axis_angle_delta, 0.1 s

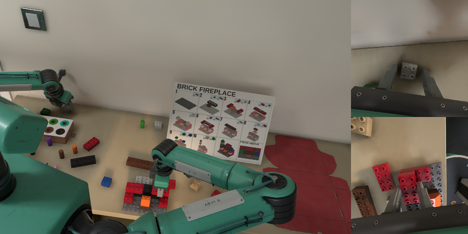R 449 -229 50, 0 0 -100, -96 -29 0, 30. L 676 353 28, 34 1 -94, 4 -100 0, 50. Base. Camera -157 -418 1012, 70 20 -68, 37 -92 11

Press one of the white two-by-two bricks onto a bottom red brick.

right position: -0.1 -0.1 -0.5; rotation: 0.92 -0.38 -0.05 0.7; gripper: 0.1
left position: -0.1 0.0 -0.7; rotation: 0.45 -0.86 0.23 0.5
base: 0.0 0.0 0.0
